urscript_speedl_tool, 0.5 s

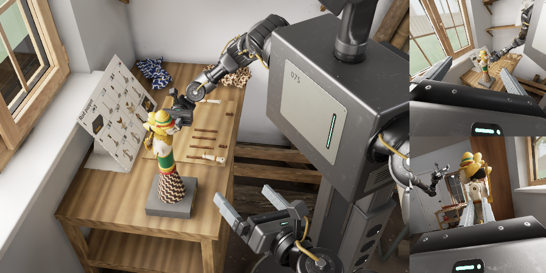R -160 927 1018, -15 -34 -93, -99 0 16, 19. L 47 637 496, -50 7 86, 81 39 44, 110. Base. Camera 1941, -3 69 72, 100 5 0

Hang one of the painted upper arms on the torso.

speedl(in_tool([-0.006, -0.001, 0.015, 0.00, -0.01, -0.01]), a=5) # right
rq_move(255) # right
speedl(in_tool([0.000, 0.000, 0.000, 0.00, 0.00, 0.00]), a=5) # left
rq_move(0) # left
set_base([0.000, 0.000, 0.000])
